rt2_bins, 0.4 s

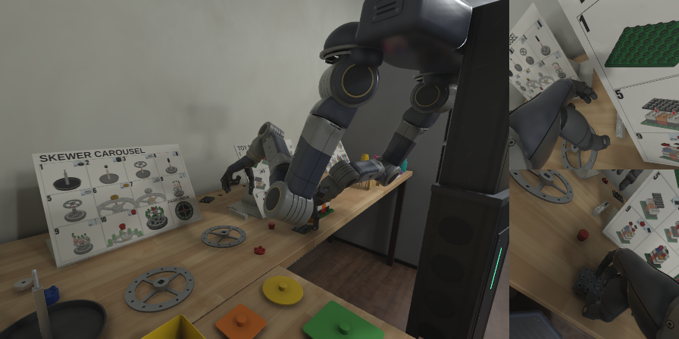R 272 125 4, 0 1 -100, 94 34 0, 19, tips 17 23 107, 17 70 108, 6 44 67, -10 40 60, -21 40 54. L 457 274 111, 0 0 -100, -74 -68 0, 71, tips 15 -4 124, 24 -89 125, 7 -90 125, -10 -40 66, -21 -39 60. Base. Camera -285 678 373, 83 -52 -21, -53 -85 2

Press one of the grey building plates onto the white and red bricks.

0 129 127 139 128 128 130 243 129 128 129 128 128 128 128 129 126 128 129 127 128 130 125 128 128 128 128 128 128 67 128 128 128 128 128 128 128 128 128 128 128 128 128 128 128 128 128 128
